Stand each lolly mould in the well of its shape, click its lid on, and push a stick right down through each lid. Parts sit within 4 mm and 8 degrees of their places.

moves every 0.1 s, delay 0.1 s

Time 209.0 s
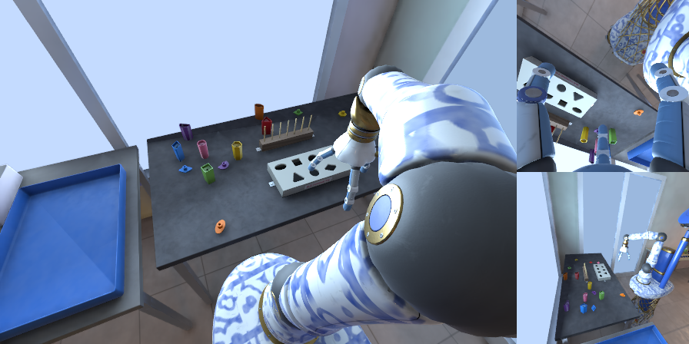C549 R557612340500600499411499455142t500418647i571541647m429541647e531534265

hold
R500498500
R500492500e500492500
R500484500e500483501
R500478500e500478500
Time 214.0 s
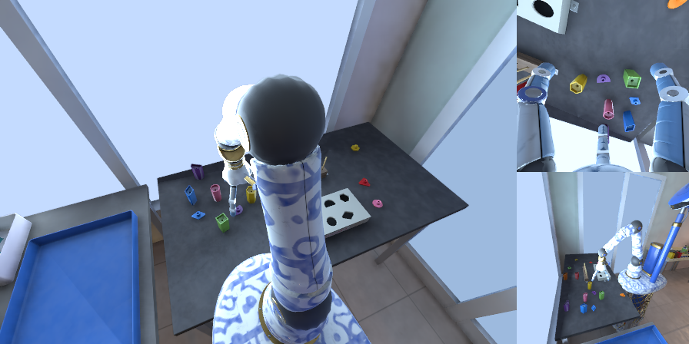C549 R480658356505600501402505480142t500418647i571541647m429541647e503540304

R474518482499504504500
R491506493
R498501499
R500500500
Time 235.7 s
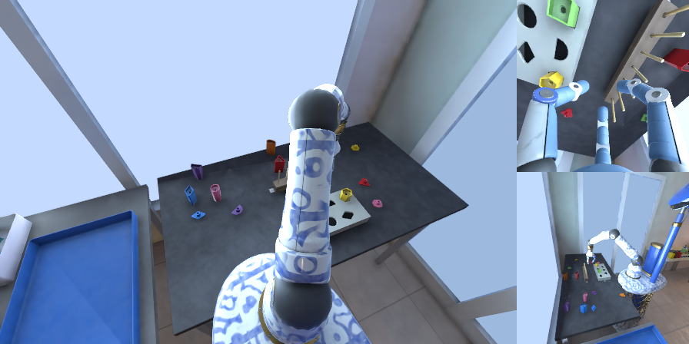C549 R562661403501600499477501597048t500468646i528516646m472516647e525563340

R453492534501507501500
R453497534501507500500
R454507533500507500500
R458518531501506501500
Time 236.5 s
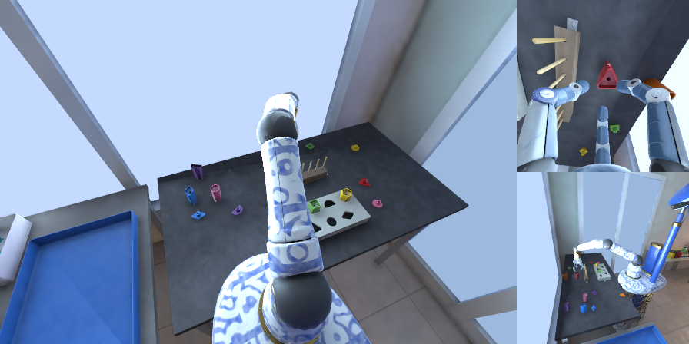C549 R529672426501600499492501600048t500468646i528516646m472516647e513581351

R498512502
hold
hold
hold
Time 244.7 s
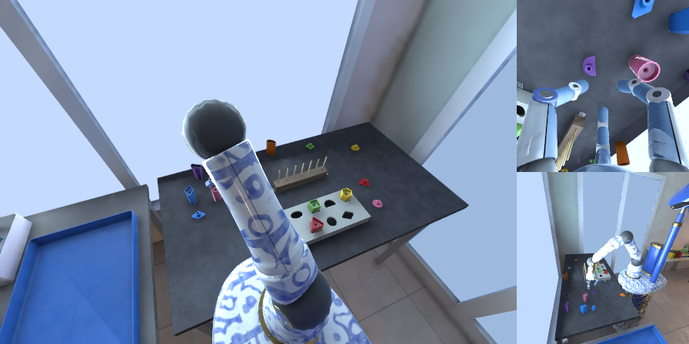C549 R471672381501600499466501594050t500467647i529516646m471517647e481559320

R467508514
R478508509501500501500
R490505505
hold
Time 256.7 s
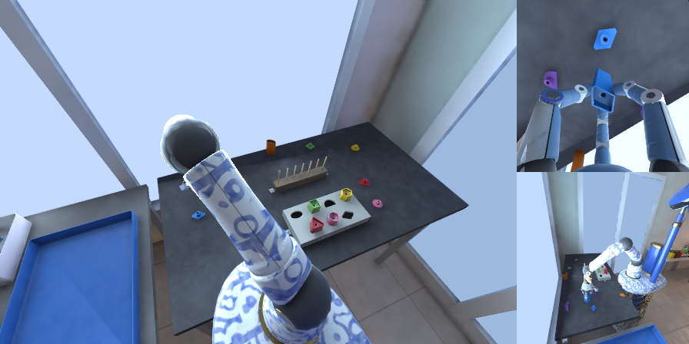C549 R457673381500600500448500586031t500477645i521513646m480511645e476561318

R558478491499514499500e525473488
R559478491500516499500e526476488
R560478491500517499500m513494494e527478488
R559479491499517500500e526482489
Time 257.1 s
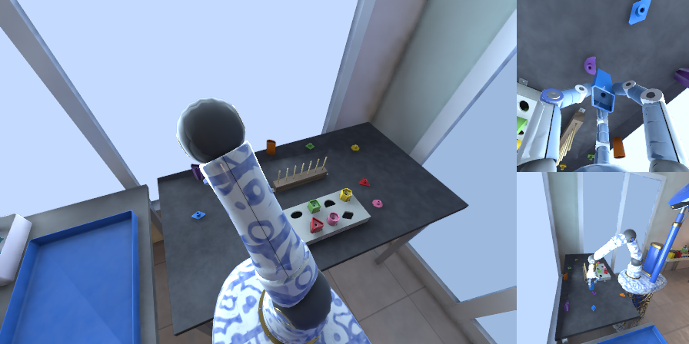C549 R483664376500600501470499595031t500476646i521512646m480511645e488550313

R559480492499518500500e525484490
R561481491499518499500
R561482491499518499500
R561483492499519499500
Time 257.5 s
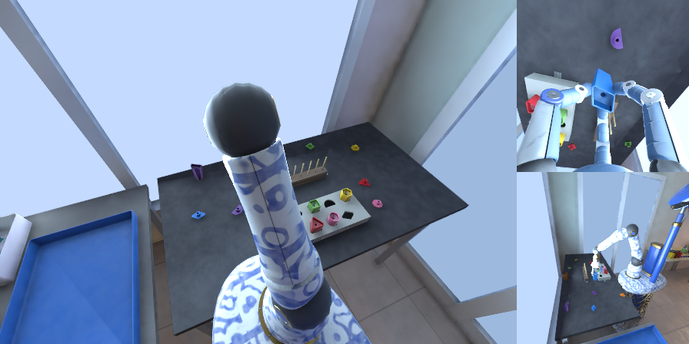C549 R509655372499600500496500600031t500477646i521512646m480511645e499543308

R561485492500519499500
R561487491500518499500
R562489491499518499500
R562491492499517499500
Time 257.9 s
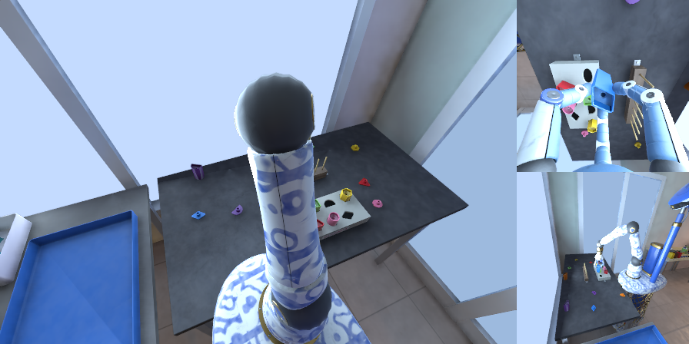C549 R532650368499600500521500598031t500477646i521512646m480511645e507540307

R562494492500516499500
R562499491500516499500
R561504490500515499500e513510523
R561511491500514499500e517514529
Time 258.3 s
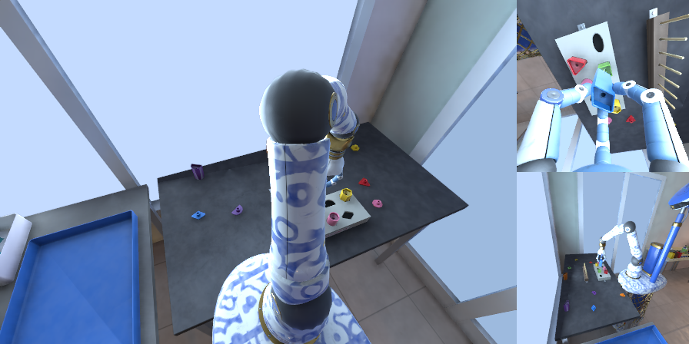C549 R563649363499600500547501588031t500477646i521512646m480511645e516543314

R558519492500512499500
R552528492500510499500
R543535493500508499500
R531534496500505499500
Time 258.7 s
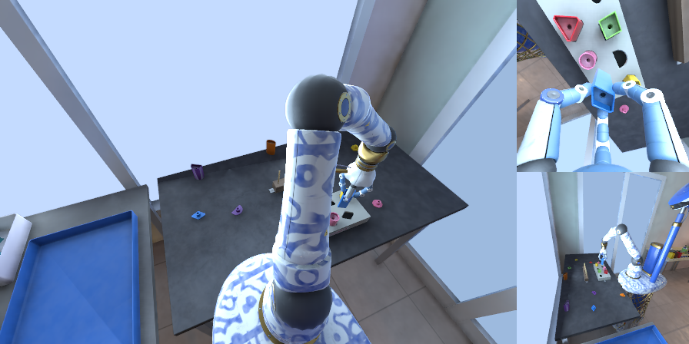C549 R586661359499600499561501579031t500477646i521512646m480511645e527552328

R519529498
R509518499
R502507499
hold
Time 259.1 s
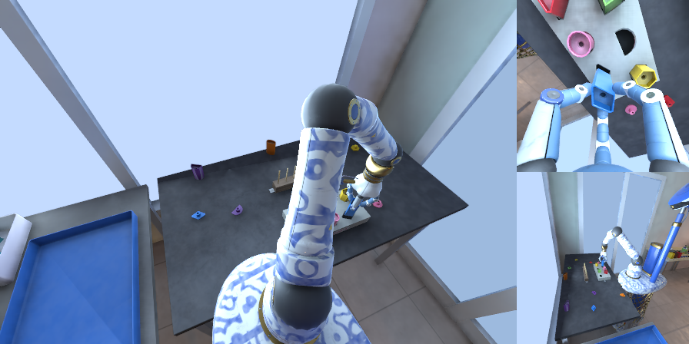C549 R592669359500600499562501578031t500477646i521512646m480511645e533557333

hold
hold
hold
R499507500
R499515500499500501500
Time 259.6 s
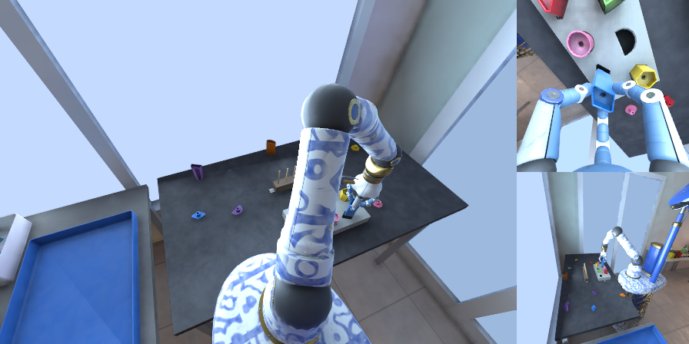C549 R591670359500600500562500578031t500477646i521512646m480511645e533557333

R499522500
R500525500
R500522500
R500517500
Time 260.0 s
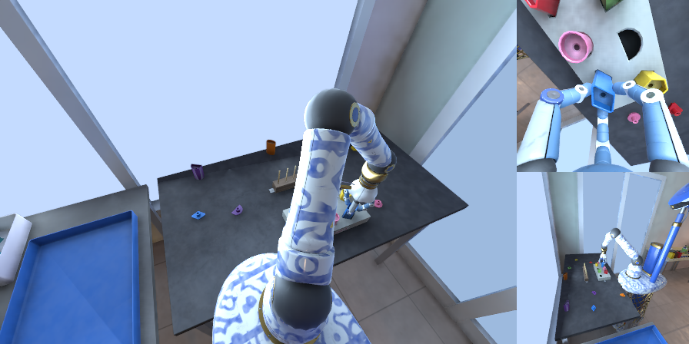C549 R591680359499600498562502578031t500477646i521512646m480511645e536562337

R500509500t500511495i484490492m513495495
R500502500
hold
hold
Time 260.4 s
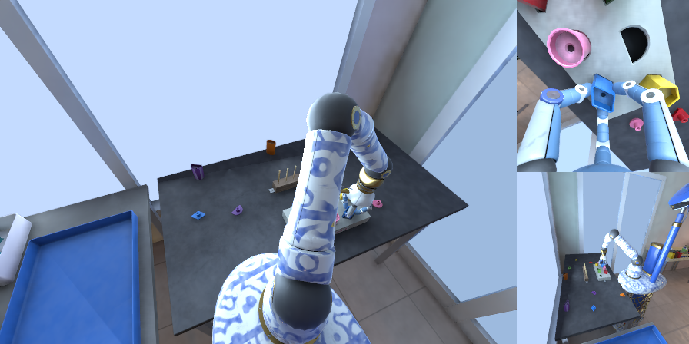C549 R591683359499600499562501578032t500476646i522512646m480512646e537564338

Rt500505498i492495497m507497498
R500499500t500500501i499500500m501500500
Rt500499500i501500500m499500500
Rt500499500i501501500m499501500
Rt500498499i501501499m498501499
R500497500t500498500i502501500m498502500
R500486500t500495500i504502500m495503500
R497474503501499500500t500495500m495503501e489488491
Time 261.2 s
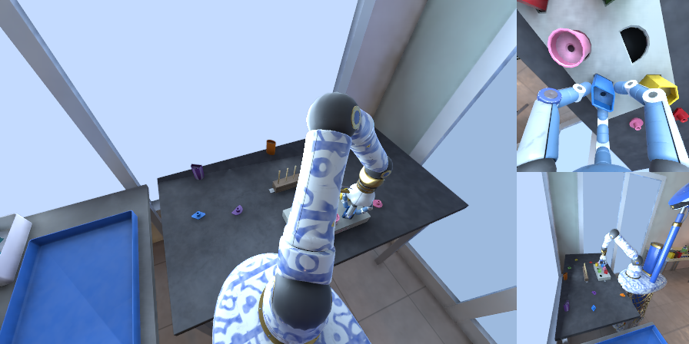C549 R591681359499600499562502579038t500473646i524514646m477513645e536562337

R488467515502495500500t500496500i503502500e482486490
R477465530502490500500
R470471541503487500500
R466479546504484500500
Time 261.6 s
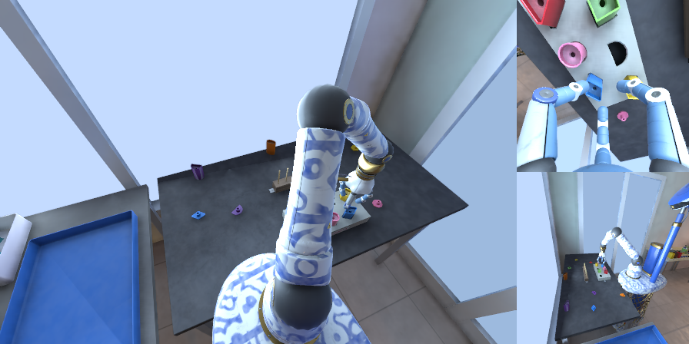C549 R584667368499600502553499585047t500468646i528516646m473516646e528556333

R463485549505482499500
R462488550506481499500
R462491550507479499500
R463493550507478498500e487507507
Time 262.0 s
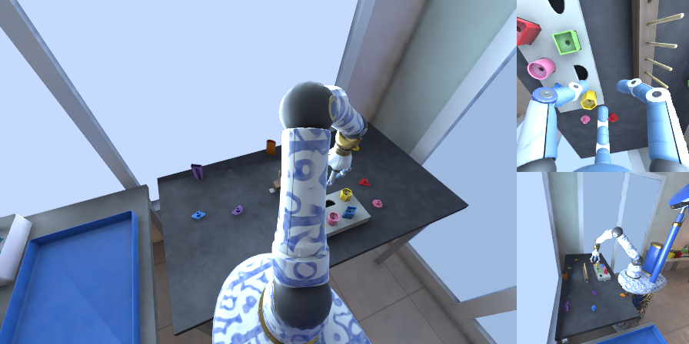C549 R568661390500600509528492596048t500468646i528516646m473516646e521556333

R463495551507478497500
R462498551507478497500
R462500551507478496500
R462501551507478496500
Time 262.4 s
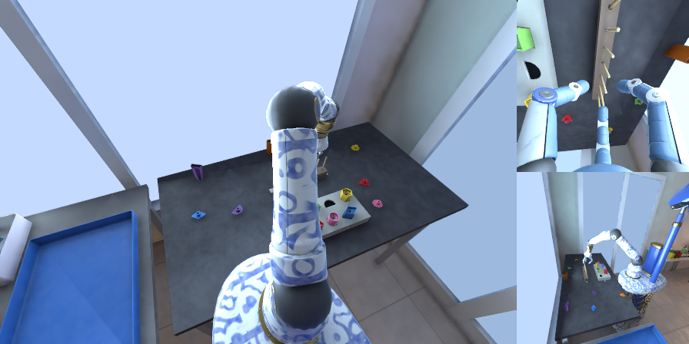C549 R552659413500598518494482598048t500468646i528516646m473516646e516562339

R463504550507480496500
R463507550507481495500
R463511550507482495500
R464515549506484496500
